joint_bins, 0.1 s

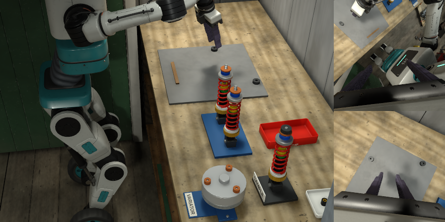R joints 109 17 -112 83 -81 65 -133, 569 -41 132, 26 10 -96, 29 -96 -2, 46. L joints 144 35 -96 88 -20 104 -145, 276 92 466, -28 -31 -91, -51 -76 41, 128. Torso joints 345. Base. Camera 76 -1685 1124, 14 77 -62, 98 -18 -1

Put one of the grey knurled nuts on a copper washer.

121 116 130 114 126 125 119 92 128 128 128 128 128 128 128 255 128 128 128 128
